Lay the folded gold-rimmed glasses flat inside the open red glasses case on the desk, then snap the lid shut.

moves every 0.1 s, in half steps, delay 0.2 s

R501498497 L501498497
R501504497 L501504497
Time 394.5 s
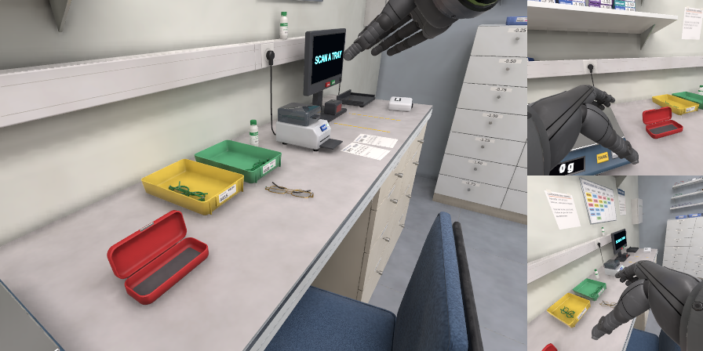C527 R534504355434563541544488589081t513490603i518589604m503590605r489590602l476588586e628476313 L452551284512566574580538453081t513510603i518411604m503411605r489410602l476412586e461574177

R501516497e498518501 L501516497e500518500
R501534497e500536500 L501536497e500536500
R501554497e500554500 L501554497e500554500
R502566499e499560503 L502566499e503562497
R501568497e500560504 L502568499e505564496
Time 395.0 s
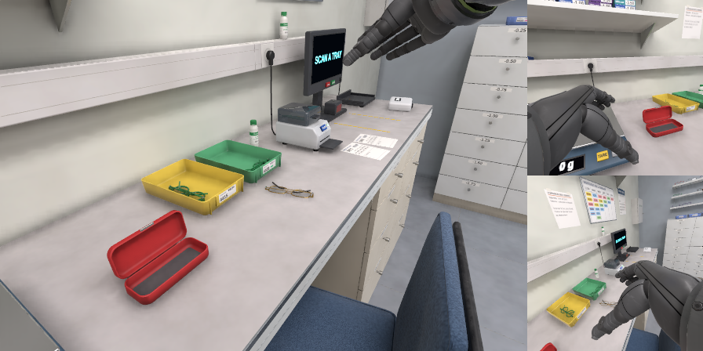C527 R534506355434563541544488589081t513490603i518589604m503590605r489590602l476588586e628479313 L452554284512566574580538453081t513510603i518411604m503411605r489410602l476412586e461576177

R503562497e499558503 L501562497e504560499
R503556497e501556502 L501554497e500556500
R501550497e500554500 L501550497e498554501
R501542497e499552498 L501542497e493550505
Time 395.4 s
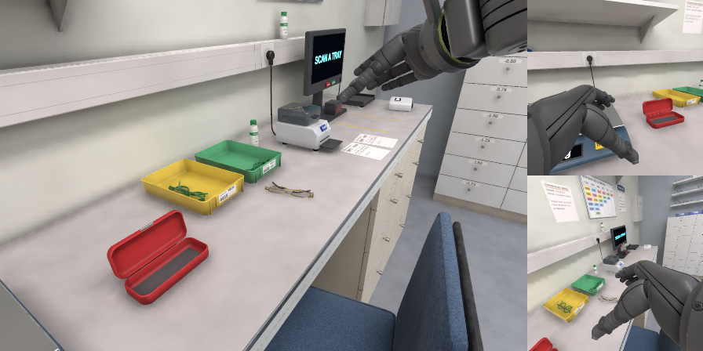C527 R534517355434563541544488589081t513490603i518589604m503590605r489590602l476588586e628488314 L452564284512566574580538453081t513510603i518411604m503411605r489410602l476412586e462586176

R501526497e499538496 L501528497e494536507
hold
hold
hold
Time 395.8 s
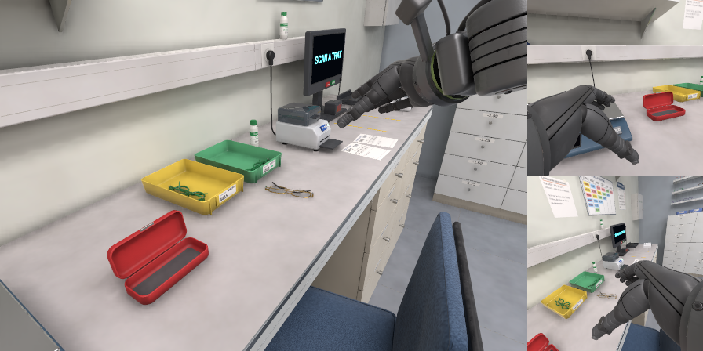C527 R534525355434563541544488589081t513490603i518589604m503590605r489590602l476588586e628497313 L452572284512566574580538453081t513510603i518411604m503411605r489410602l476412586e461594177

hold
Rm500497500
Ri498500500m500480498r500487501l500496502
Ri496500500m501457483r500463494l502476506
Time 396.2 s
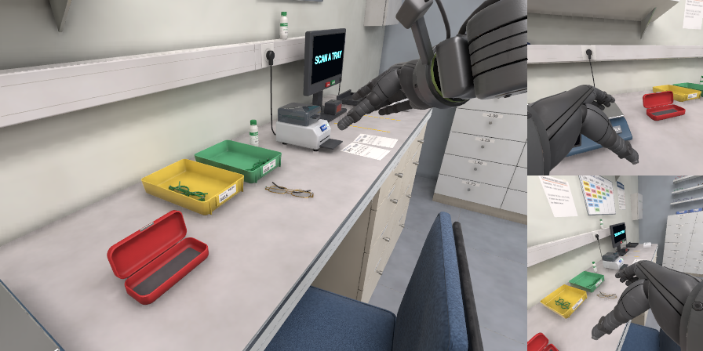C527 R534525355434563541544488589081t513490603i518589604m503590605r489590602l476588586e628498313 L452572283512566574580538453081t513510603i518411604m503411605r489410602l476412586e461595177

Ri496500500m502453463r502448471l505451493
Ri497500500m501471463r502459456l506451469
Rm501490477r502483464l504472462
Rm500498493r501497483l501493472
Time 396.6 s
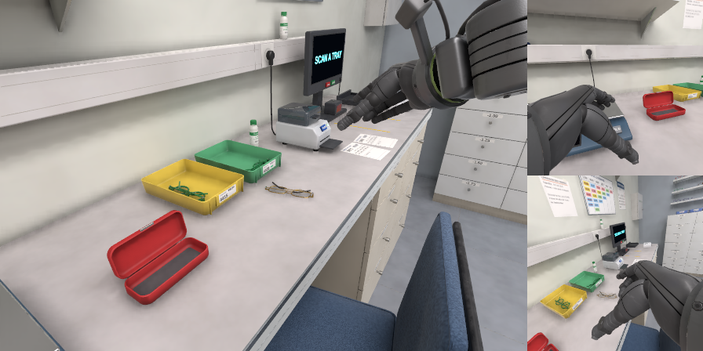C527 R534525355434563541544488589063t513490603i514589604m504541579r490542585l479549587e628498313 L452572284512566574580538453081t513510603i518411604m503411605r489410602l476412586e461595177

Rm500499496l500500491
R502500499r500500496l501500496
R503498503l500501497
R509496518500502504500r500500498
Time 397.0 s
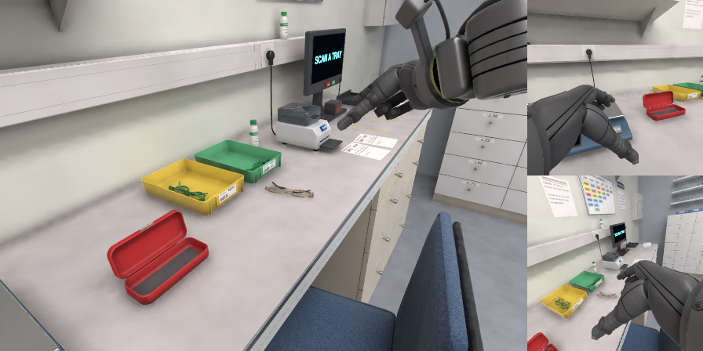C527 R534525355434563541544488589061t513489603i513589604m505537564r492533559l482532553e628498313 L452572284512566574580538453081t513510603i518411604m503411605r489410602l476412586e461595177

R521492543497506510500r500500499
R535494575492512514500e524552529
R550502605489516517500e529576543
R561520633487518518500e527596554
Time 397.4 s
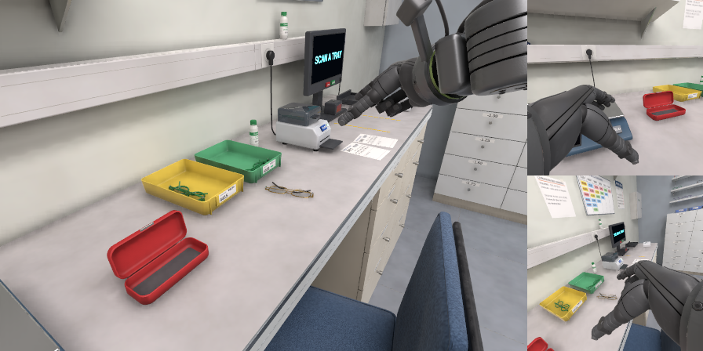C527 R536524359433562541546490588061t513489603i513589604m505537563r492534556l482533550e629500314 L452572283512566574580538453081t513510603i518411604m503411605r489410602l476412586e461595177

R564548653484520515500e520614565
R560582665482518509500e504626573
R543618665478516500500e482632584
R516650656479510489500e460632588
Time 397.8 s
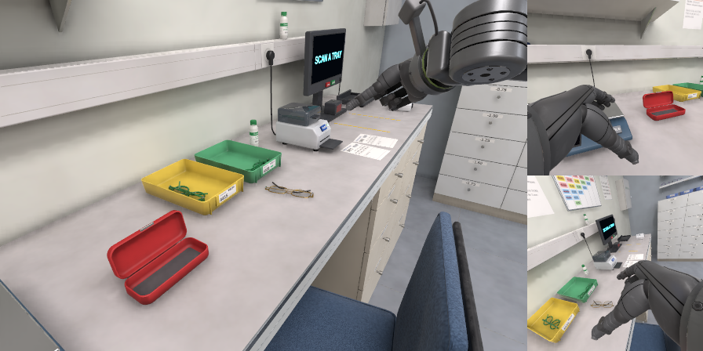C527 R545528381431559543554502584061t513489603i513589604m505537563r492534555l482533550e634514321 L452572283512566574580538453081t513510603i518411604m503411605r489410602l476412586e461595177

R485670640483504477500e434622591
R455678618487496464500e412606589 L499500498
R433668594492490456500e396590580
R421648573498484449500e388566570 Le500498500
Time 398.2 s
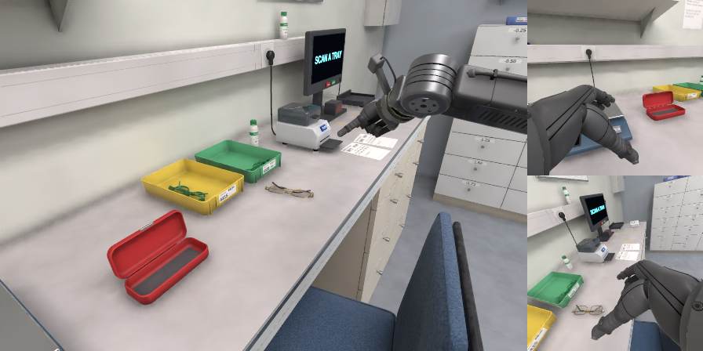C527 R548552407437567538558509581061t513489603i513589604m505537563r492534555l482533550e629534335 L453572284512566574580538453081t513510603i518411604m503411605r489410602l476412586e461595177

R416620555505482447500e389546561
R420584543512480448500e394524549
R431554533516482451500e407508537
R445532525515486460500e424500526
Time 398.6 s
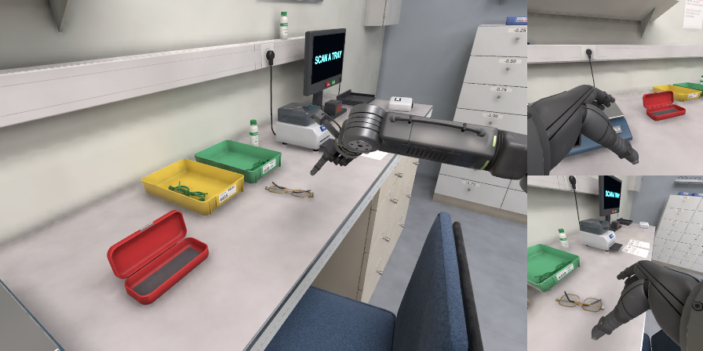C527 R536577419454583532551495586061t513489603i513589604m505537563r492534555l482533550e613547347 L452572284512566574580538453081t513510603i518411604m503411605r489410602l476412586e461595177

R463516516513490472500e445494519
R480506510e465498509
R493500503503498492500
hold
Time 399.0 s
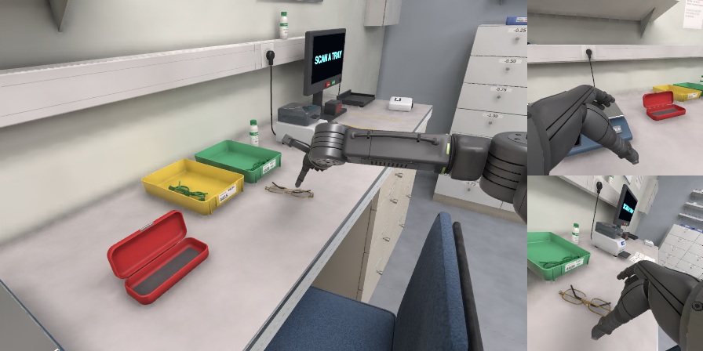C527 R528583424470589535541479588061t513489603i513589604m505537563r492534555l482533550e600548352 L452573284512566574580538453081t513510603i518411604m503411605r489410602l476412586e461595177

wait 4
R500496496
R500494494
hold
hold
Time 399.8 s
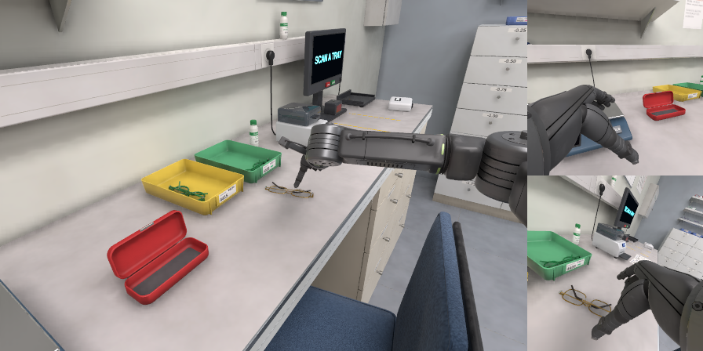C527 R527583424472589536541477589061t513489603i513589604m505537563r492534555l482533550e598548352 L452572284512566574580538453081t513510603i518411604m503411605r489410602l476412586e461595177

hold
hold
R496506506494500496500t500505501i500495501
R489514515486498492500t500511501i500490501
R481526529477498485500t500512501i500487501
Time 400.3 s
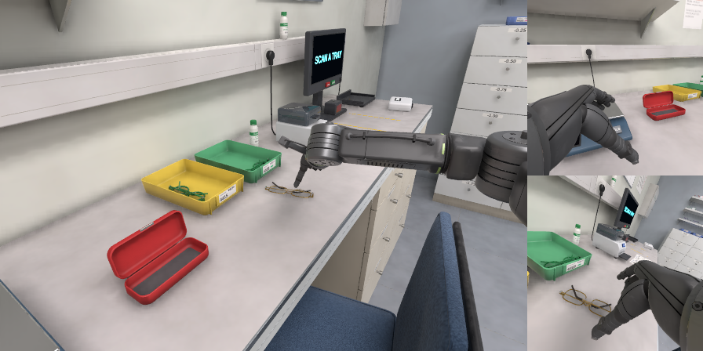C527 R527583424472589536541477589061t513489603i513589604m505537563r492534555l482533550e598548352 L452572284512566574580538453081t513510603i518411604m503411605r489410602l476412586e461595177

R474536538471498481500t500513500i500487500
R469542544466500479500t500510500i500494500
R468544546464500477500t500505500i500495500
R471546541467498480500t500504500i500496500
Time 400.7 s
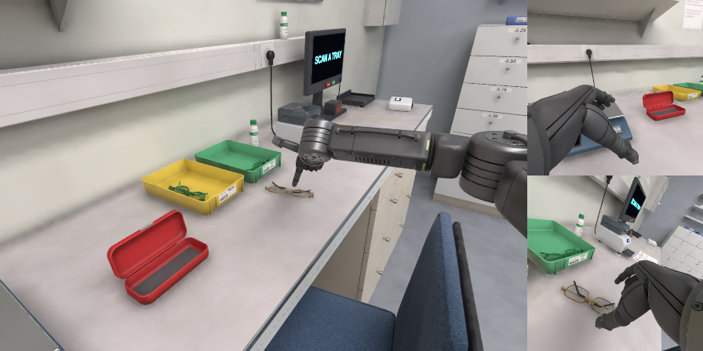C527 R525587428478594526539484591041t513502605i513575605m505537563r492534555l482533550e590548354 L452572284512566574580538453081t513510603i518411604m503411605r489410602l476412586e461595177

R476548533474498482500t500510499i500488499m500500498r500500498l500500499
R486546518484500487500t500501500i500497500m500500499r499500500l501500500
R494540507493500492500i500503500r500500501
R500534500m500500501r500500501l500500501
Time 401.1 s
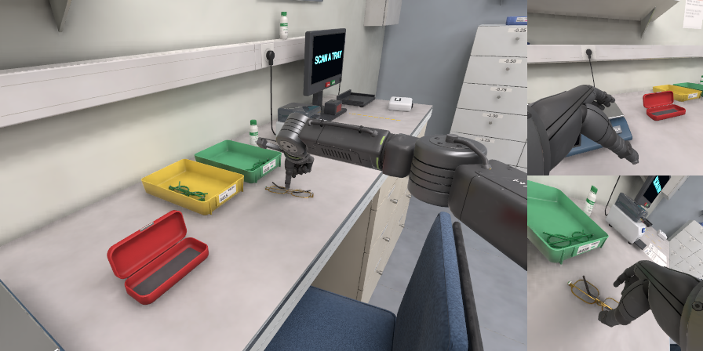C527 R520595435489599507537498593029t513511604i513567605m505537562r492534555l482533550e570549354 L452572284512566574580538453081t513510603i518411604m503411605r489410602l476412586e461595177

R501530497500500500500
R501520497
hold
hold
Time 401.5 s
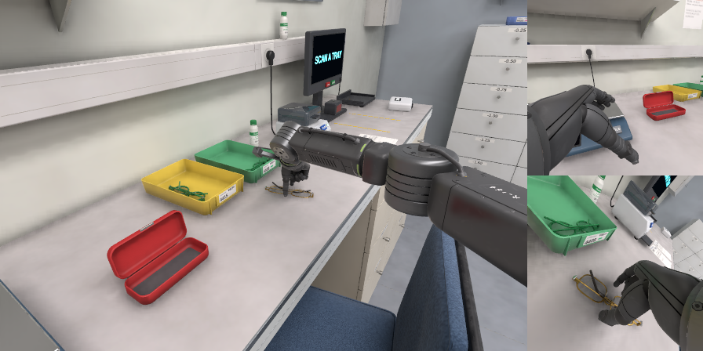C527 R519601436492600503537500593031t513509605i513569605m505537562r492534556l482533550e562552352 L452572284512566574580538453081t513510603i518411604m503411605r489410602l476412586e461595177

hold
hold
Rt500504500i500497500
Rt500509500i500491500
R501504497t500513500i500488500
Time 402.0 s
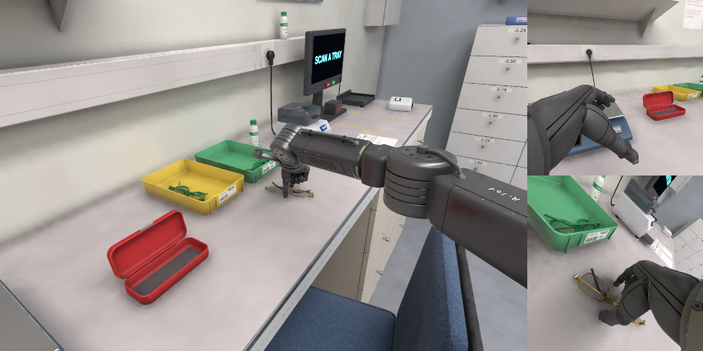C527 R519602436491600503537500593031t513510604i513570605m505537562r492534556l482533550e562552352 L452572283512566574580538453081t513510603i518411604m503411605r489410602l476412586e461595177

Ri500488500
Rt501512500i500493500
Rt501504499i501497499
Rt501507498i501493498m500500498r500500498l501500498
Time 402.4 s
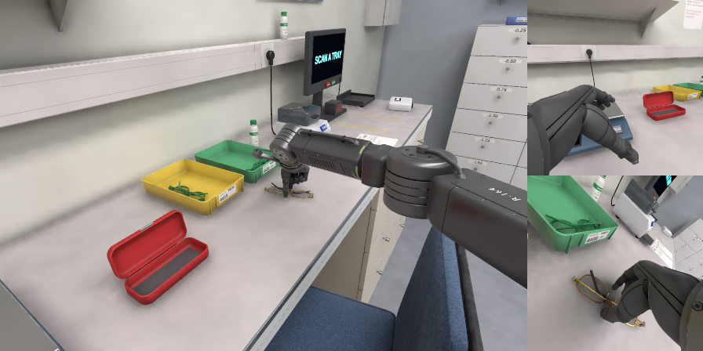C527 R519602435491600503537500593022t512515605i513561605m505537562r492534556l482533550e562552352 L452572283512566574580538453081t513510603i518411604m503411605r489410602l476412586e461595177

R502502499m500500497
R502496499t500511498i500491499r500500497
R502494499m500500497l500500498
Rt501511499
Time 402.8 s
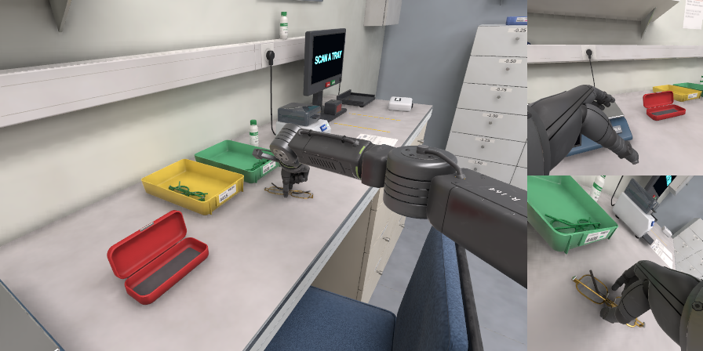C527 R519602435492600503537500593022t512514604i513560605m505537560r492534554l482533548e562552352 L452572283512566574580538453081t513510603i518411604m503411605r489410602l476412586e461595177

R503494497t501509499r500501499
R503496497t501507499i501494499r500501499
R503494497t501508498i501492498m500500499r500501498l500501499
R501488497t501509498
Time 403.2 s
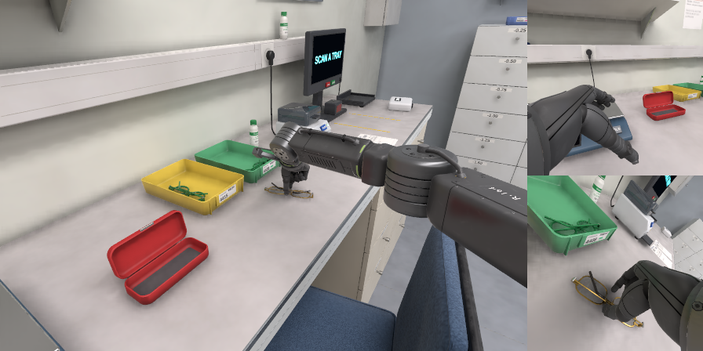C527 R519601436492600503537500593014t512520604i513556605m505537558r492534552l482533547e562552352 L452572284512566574580538453081t513510603i518411604m503411605r489410602l476412586e461595177

R500472496t501510498i501490497m500501498r500501498l500501498
R500452494500498500500t501512498i501489497
R490430480505490502500t501513497i501488496m500500498r500501498e536466510
R481414467513482506500t501514496i502487496m500500498l500500499
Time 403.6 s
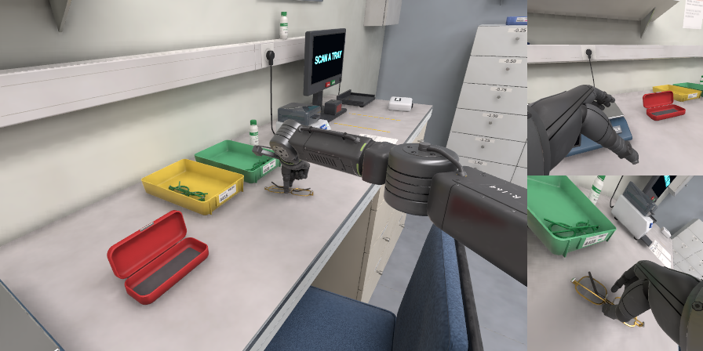C527 R519599436492600503537500593015t513520604i513556605m505537556r492535550l482534545e562551352 L452572284512566574580538453081t513510603i518411604m503411605r489410602l476412586e461595177

R469414447521472509500
R463420435523466510500
R458430428524462512500t502515496i502486495m500500499r500500498l500501499
R455438425524460512500
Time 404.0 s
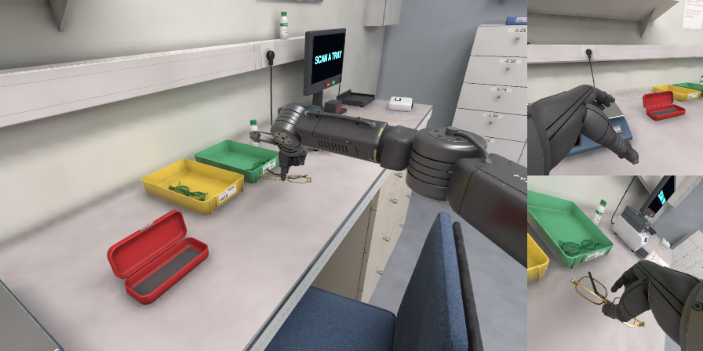C527 R516586431488599510527494596014t512520604i513556605m505537554r492536548l482534544e571546354 L452572284512566574580538453081t513510603i518411604m503411605r489410602l476412586e461595177

R448446419523458510500
R443456412521456509500
R434468405517454506500
R429480398512452504500
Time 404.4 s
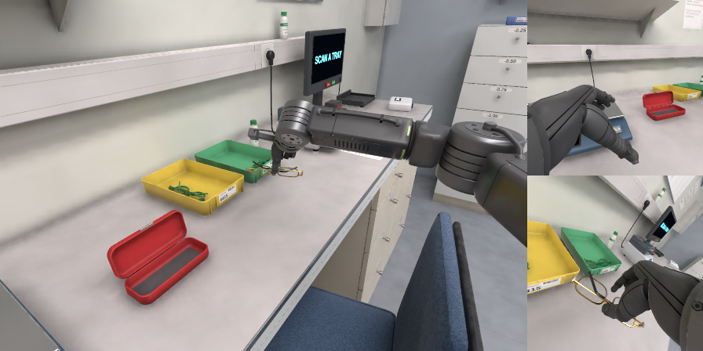C527 R508577420479596520506481598015t513520604i513556605m505537553r492536547l481535543e583544354 L452572284512566574580538453081t513510603i518411604m503411605r489410602l476412586e461595177

R423490392511452502500e502500499
R419496387509450501500e494498500
R417500384508450499500e479496501
R417502384507450497500
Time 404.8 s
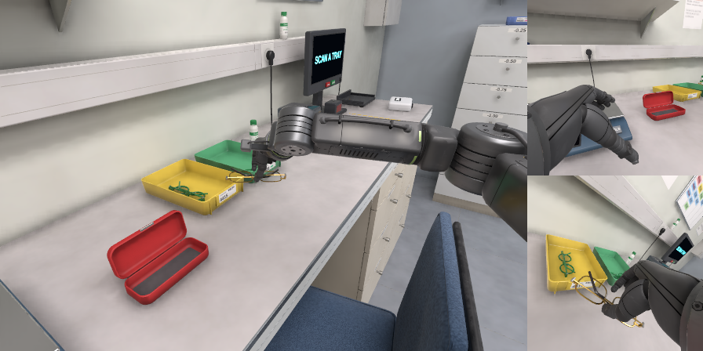C527 R496573404472594521482473595015t513520604i513556605m505537553r492536547l481535543e587545354 L452572284512566574580538453081t513510603i518411604m503411605r489410602l476412586e461595177

R417502384507450497500
R418502386507450497500
R418502386507450497500
R418502386508452499500e451498499
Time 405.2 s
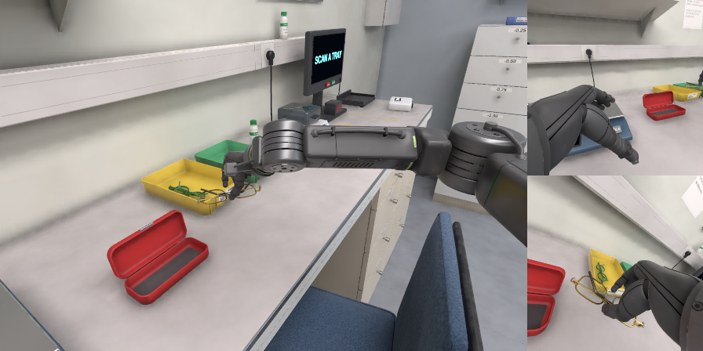C527 R482574385468593517456469584015t513520604i513556605m505537553r492536547l481535543e584544354 L452572284512566574580538453081t513510603i518411604m503411605r489410602l476412586e461595177

R421500389506454500500
R427500397506456500500
R440500414506462498500
R454500434504470499500
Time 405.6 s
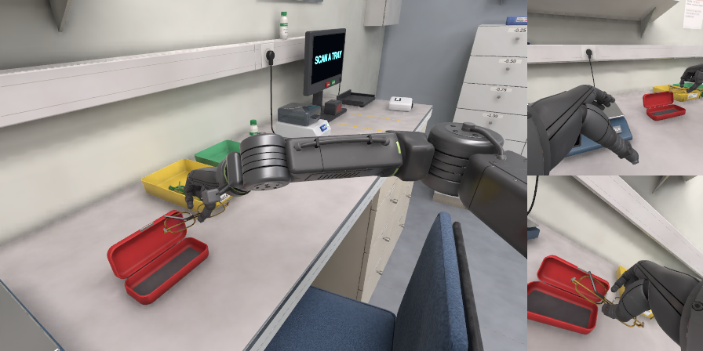C527 R469574367465593512435467568015t513520604i513556605m505537553r492536547l481535543e576545354 L452572284512566574580538453081t513510603i518411604m503411605r489410602l476412586e461595177

R474498459
R488498479
hold
hold
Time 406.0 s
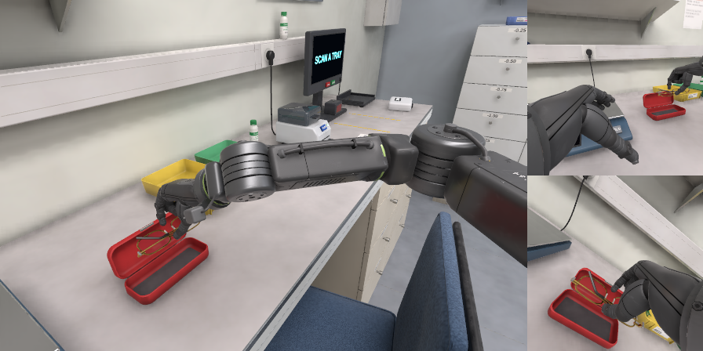C527 R461574357465593509425466556015t513520604i513556605m505537553r492536547l481535543e570545354 L452572284512566574580538453081t513510603i518411604m503411605r489410602l476412586e461595177

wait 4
R503500501
hold
hold
hold
R503498497
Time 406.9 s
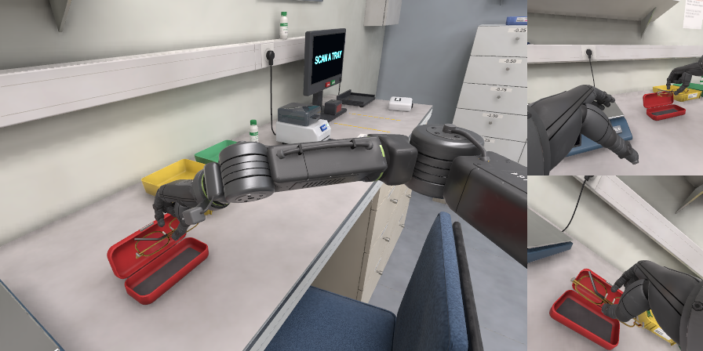C527 R461575357464593509425466556015t513520604i513556605m505537553r492536547l481535543e569545354 L452572284512566574580538453081t513510603i518411604m503411605r489410602l476412586e461595177

hold
R501500497
R496508501498498494500
R493520505492498486500
R486534509489498476500
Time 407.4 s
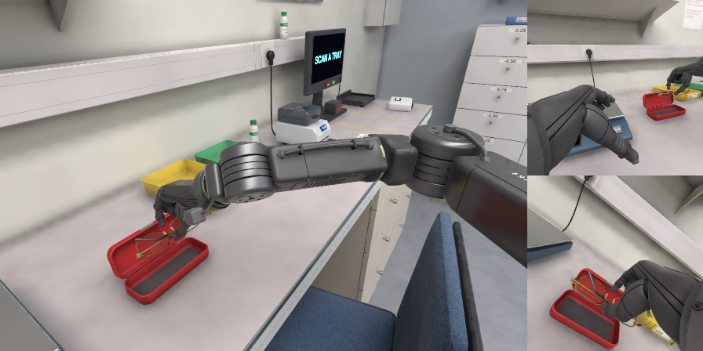C527 R461575357464593509425466556015t513520604i513556605m505537553r492536547l481535543e569545354 L452572284512566574580538453081t513510603i518411604m503411605r489410602l476412586e461595177

R483546511484498468500e449490489
R480556514482498464500e435494486
R477562513481498462500e429498482
R479566512484498470500e440510482
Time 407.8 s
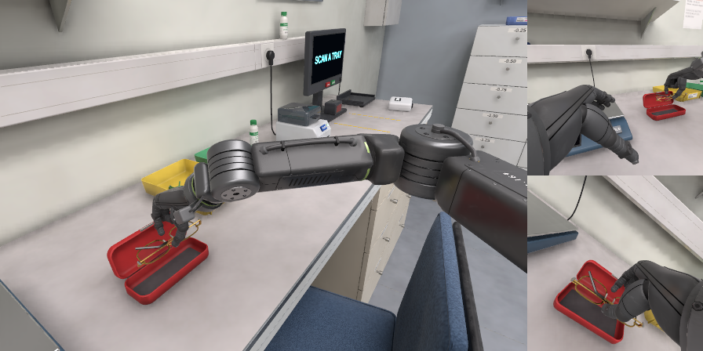C527 R459581358477597502420480557015t513520604i513556605m505537553r492536547l481535543e565544353 L452572284512566574580538453081t513510603i518411604m503411605r489410602l476412586e461595177

R483566511490498480500
R490558508494500489500
R493544505499500496500
R498536501
